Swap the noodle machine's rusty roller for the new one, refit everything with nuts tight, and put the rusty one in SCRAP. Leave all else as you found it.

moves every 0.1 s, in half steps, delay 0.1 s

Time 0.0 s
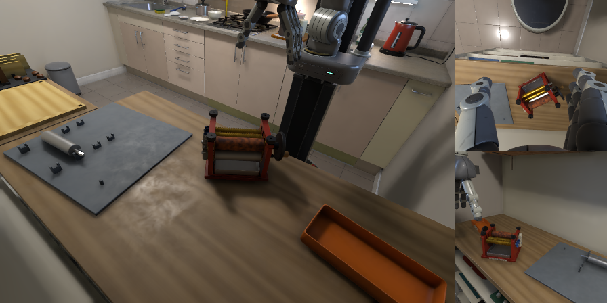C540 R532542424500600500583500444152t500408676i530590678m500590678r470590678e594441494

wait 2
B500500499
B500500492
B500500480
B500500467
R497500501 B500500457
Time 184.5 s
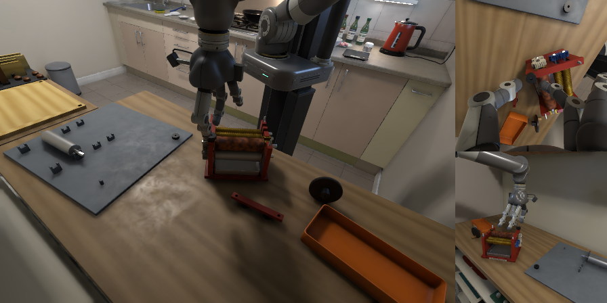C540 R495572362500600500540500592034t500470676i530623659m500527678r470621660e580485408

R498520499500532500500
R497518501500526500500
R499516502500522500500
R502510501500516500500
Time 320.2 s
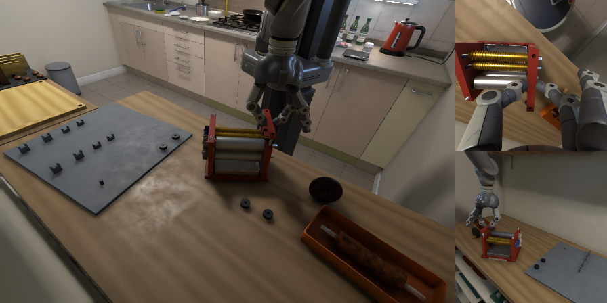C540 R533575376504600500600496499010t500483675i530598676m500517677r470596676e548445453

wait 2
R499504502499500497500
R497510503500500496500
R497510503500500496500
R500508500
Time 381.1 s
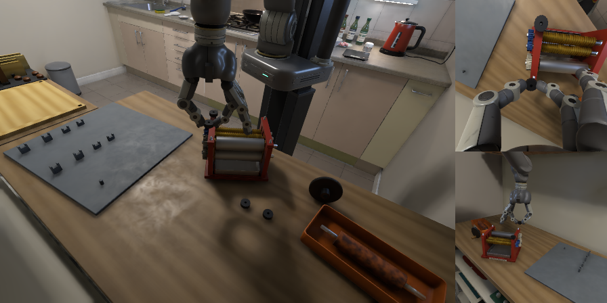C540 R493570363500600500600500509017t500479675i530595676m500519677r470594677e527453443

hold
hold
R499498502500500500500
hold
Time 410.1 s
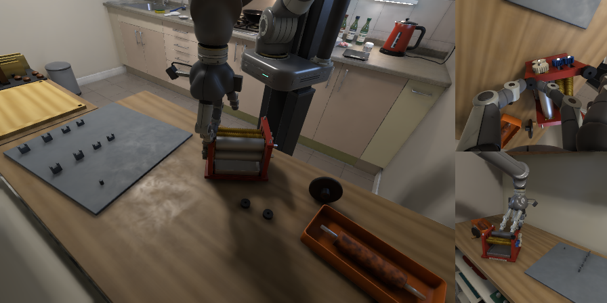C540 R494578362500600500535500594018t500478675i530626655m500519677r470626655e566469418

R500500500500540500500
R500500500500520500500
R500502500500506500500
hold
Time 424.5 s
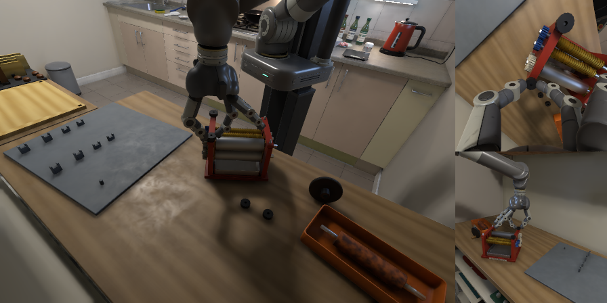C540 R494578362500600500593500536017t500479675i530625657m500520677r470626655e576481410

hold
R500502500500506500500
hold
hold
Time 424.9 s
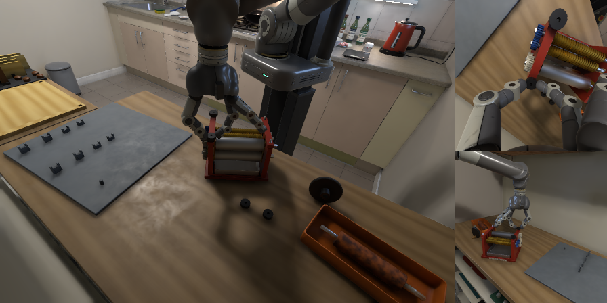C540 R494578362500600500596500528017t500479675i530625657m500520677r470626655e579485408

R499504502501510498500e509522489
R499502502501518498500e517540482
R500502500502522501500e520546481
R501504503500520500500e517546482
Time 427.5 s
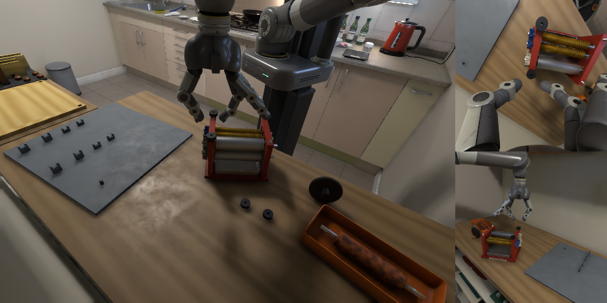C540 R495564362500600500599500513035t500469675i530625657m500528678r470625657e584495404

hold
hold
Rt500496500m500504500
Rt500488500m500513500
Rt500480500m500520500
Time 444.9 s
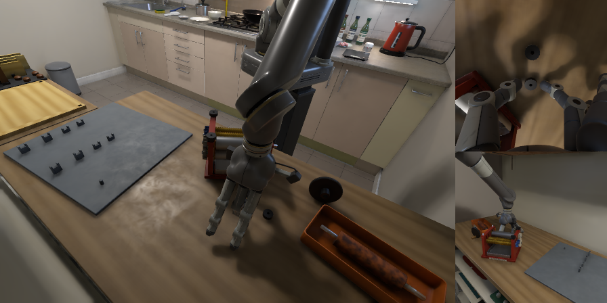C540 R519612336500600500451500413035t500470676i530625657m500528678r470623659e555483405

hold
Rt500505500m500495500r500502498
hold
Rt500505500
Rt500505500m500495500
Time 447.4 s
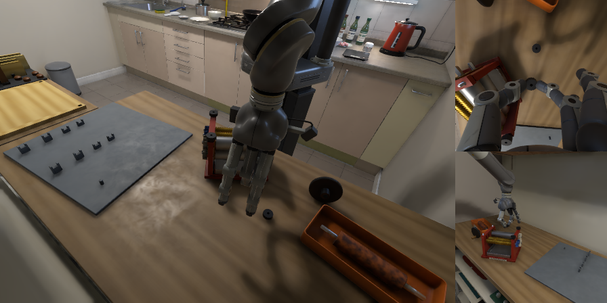C540 R520585339500600499464499407016t500479675i530595676m500519678r470596676e556469416

R516434560503418499500
R518452570502406501500
R519468573502402501500e487452571
R519480573502402501500e490462566
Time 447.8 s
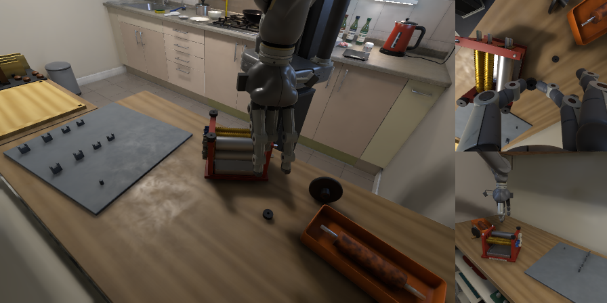C540 R523572353500600499528499404016t500479675i530595676m500519678r470595676e552455432

R520492571503404499500e489468563
R519496573503404499500e489472559
R518498570502404501500
R518500570502404501500
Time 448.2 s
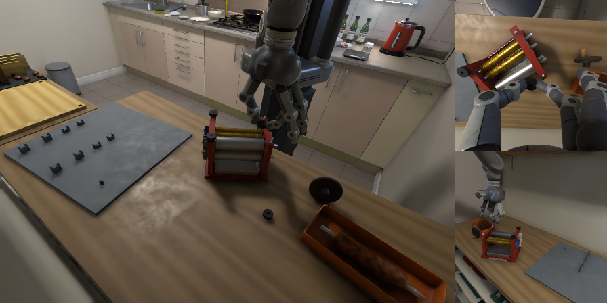C540 R527570369500600499586500449016t500479675i530595676m500519678r470595676e550447447

R520502571502404501500
R519500568500408500500
R516500565501414498500
R513500552503428499500
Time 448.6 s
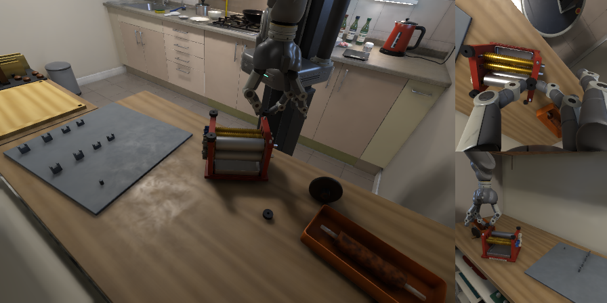C540 R532570384500600499598500520016t500479675i530595676m500519678r470595676e548443461

R509500537502450501500
R506500520502470501500
R503500508
hold
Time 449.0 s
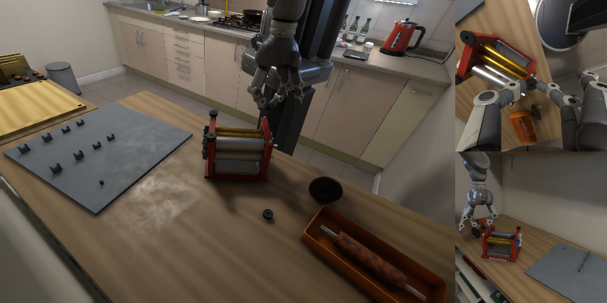C540 R534570391500600500586500552016t500479675i530595676m500519678r470595676e548441469

hold
hold
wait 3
Rt500526488i500514493m500458476r500514493
Ri500517491r500517491
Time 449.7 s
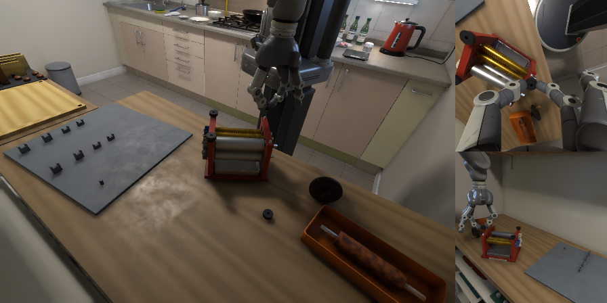C540 R534570391500600500586500551016t500479675i530595676m500519678r470595676e548441469

Ri500516490r500516490
Ri500516489r500516489
Ri500515488r500515488
Ri500512490r500512490
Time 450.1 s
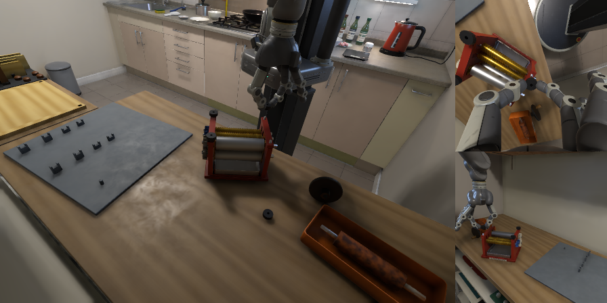C540 R534570391500600500586500551016t500479675i530614665m500519677r470614665e548441468

hold
Ri500506495r500506495
hold
hold
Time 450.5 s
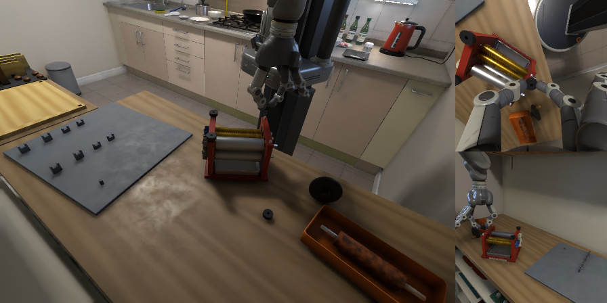C540 R534570391500600500586500551016t500479675i530622659m500519677r470623658e548441468

R500506500500486500500
R499512502500470500500
R499518502500458500500
R500520500498450499500
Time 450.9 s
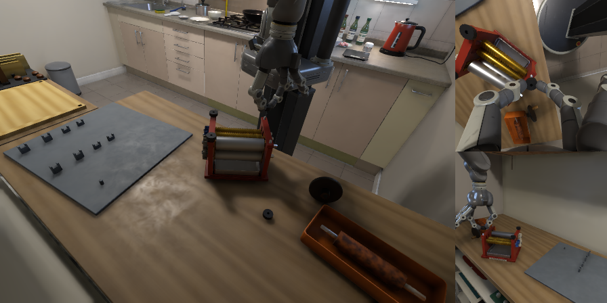C540 R534571391500600500580500561016t500479675i530627655m500519677r470627654e548441468

R500518500498456499500
R500514500500470500500
R502512501500486500500
R500512500
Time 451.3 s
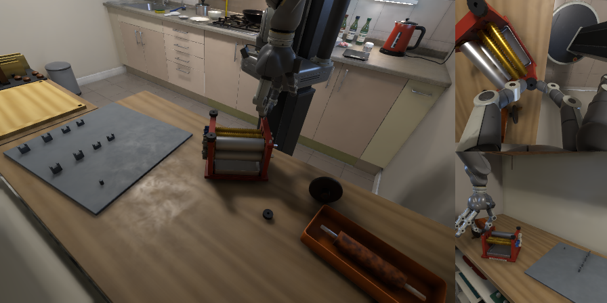C540 R534575391500600500556500583016t500479675i530627655m500519677r470627654e548442465

R499514502500500500500
R500512500500502500500
R500506500500516500500
R499502502500534500500
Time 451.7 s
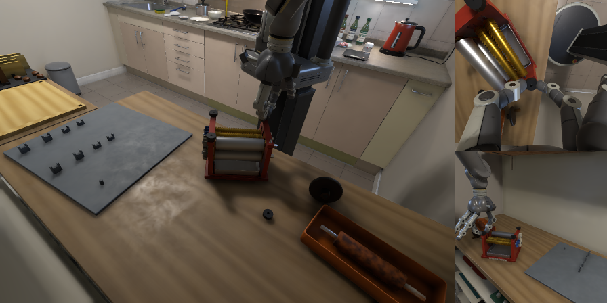C540 R534578391500600500556500583016t500479675i530627655m500519677r470627654e547442463

R499504502500556500500
R499504502500576500500
R497502501500590500500
R497502501500596500500
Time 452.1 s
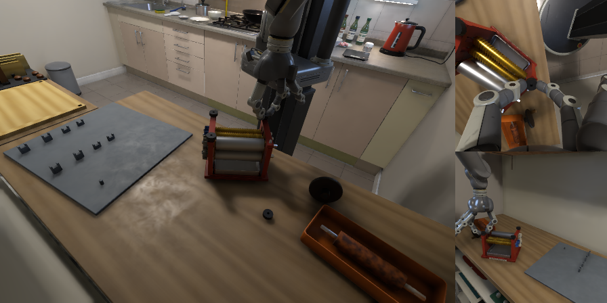C540 R534578391500600500584500554016t500479675i530627655m500519677r470627654e548442463

R499502502500596500500e511500496
R499502502500596500500
R499502502502596501500
R499502502502596501500
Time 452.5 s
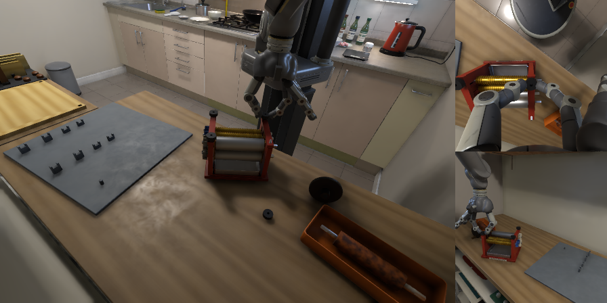C540 R534578391500600499599500484016t500479675i530627655m500519677r470627654e549442463

R499502502500596500500
R499502502500596500500
R499502502500596500500
R499502502500598500500
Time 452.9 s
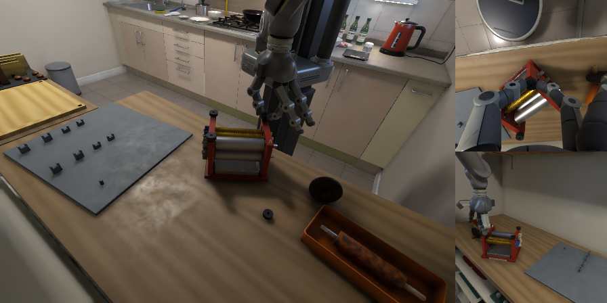C540 R534578391500600500563500422016t500479675i530627655m500519677r470627654e550442463

R499502502500598500500
R499502502500596500500
R499502502501596498500
R499502502501596498500
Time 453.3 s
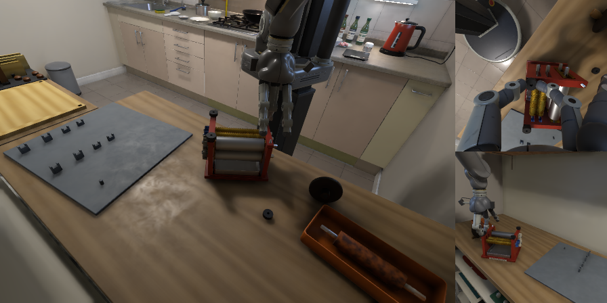C540 R534578391500600499493499400016t500479675i530627655m500519677r470627654e551442463

R499502502502596501500e513502495
R499502502502596501500
R500502500500596500500
R499502502500598500500
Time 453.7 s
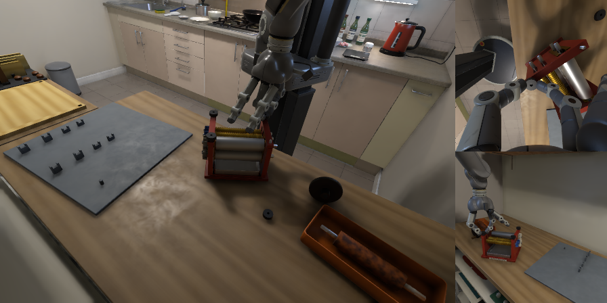C540 R534578392500600500428500430016t500479675i530627655m500519677r470627654e552442462

R499502502501598498500
R500502500501598498500
R500502500500600500500
R500502500500600500500
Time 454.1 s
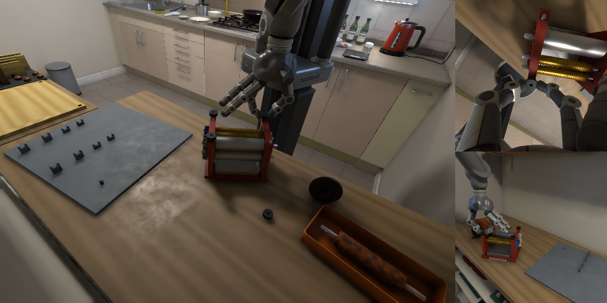C540 R534578392500600500400500498016t500479675i530627654m500519677r470627654e553442462

R500502500500602500500
R500502500500602500500
R500502500501600498500e516502494
R498502499501600498500
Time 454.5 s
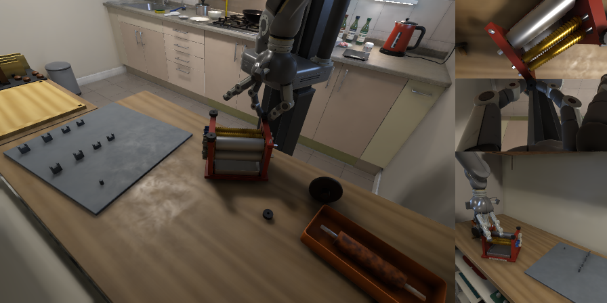C540 R534578391500600500427500569016t500479675i530627654m500519677r470627654e555442462

R500502500500600500500
R500500500500594500500
R498502499500584500500
R498502499500564500500
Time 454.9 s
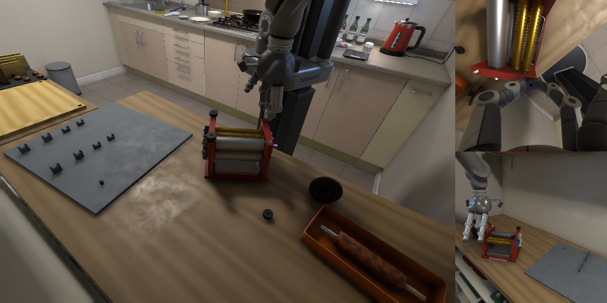C540 R534578391500600500494500600016t500479675i530627654m500519677r470627654e558443461

R499500502500540500500
R499502502500520500500
hold
hold
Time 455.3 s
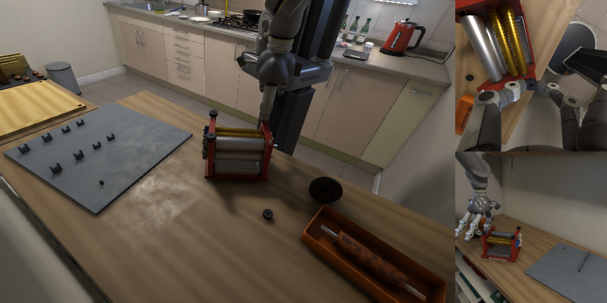C540 R534578391500600500528500596016t500479675i530627654m500519677r470627654e559443461

Rt500519492i500499501m500469485r500499501
Rt500506498i500499500m500490497r500499500
Rt500499500i500500499m500501500r500500499
Rt500498500i500501499m500502500r500501499
Rt500497500m500503500
Rt500496500i500500501m500504500r500501500
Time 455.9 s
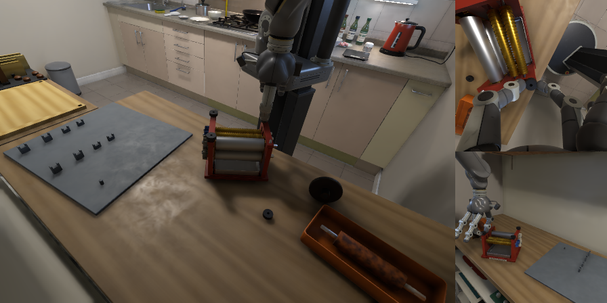C540 R534578391500600500528500596021t500477675i530626655m500521678r470626655e559443461

R500500500t500493500m500507500r500498502
Ri500498502m500505500
Rt500496500i500498502r500498502
Rr500499501
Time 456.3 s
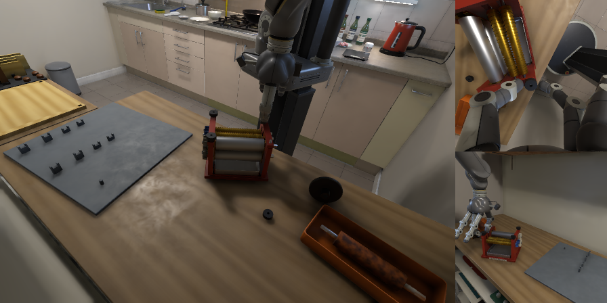C540 R534578391500600500528500596032t500471675i530627655m500527678r470626656e559443460

R498500499500496500500i500499501
R498498499500482500500
R500498500500466500500
R501496503500444500500
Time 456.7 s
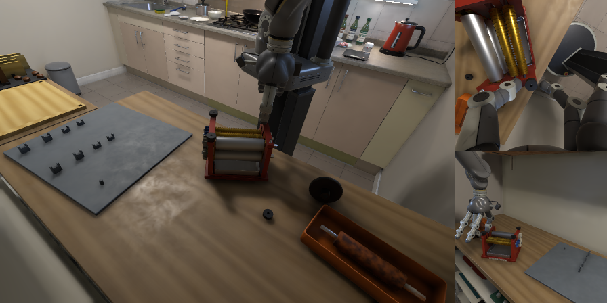C540 R534578391500600500522500598035t500470675i530625657m500528678r470625657e558443460

R499496502500424500500
R499498502500410500500
R500498500500404500500
R500500500500402500500
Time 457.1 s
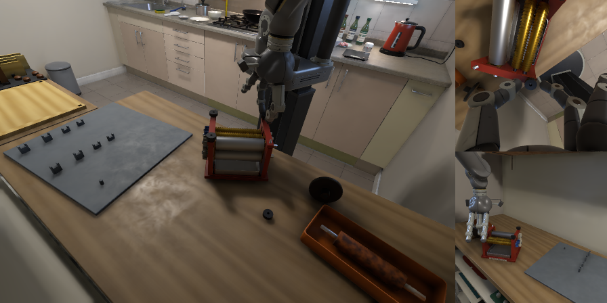C540 R533577392500600500467500595035t500470675i530625657m500528678r470625657e556442462

R500500500500402500500
R500500500500402500500
R500500500500404500500
R500500500500404500500
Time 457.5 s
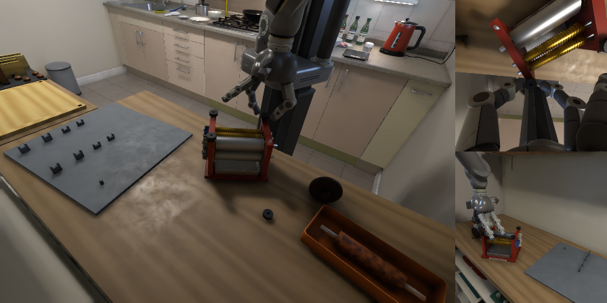C540 R534577391500600500411500545035t500470675i530625657m500528678r470625657e554442462

R500500500500402500500e499500502
R500500500501402498500
R502500501501402498500
R500498500500402500500
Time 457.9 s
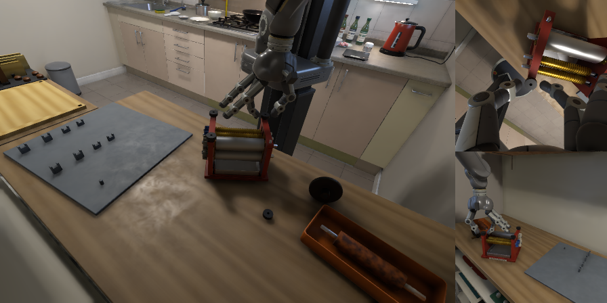C540 R534577391500600500404500472035t500469675i530625657m500528678r470625657e553442462

R499498502500402500500
R499500502500402500500
R498502499500402500500
R500500500500402500500
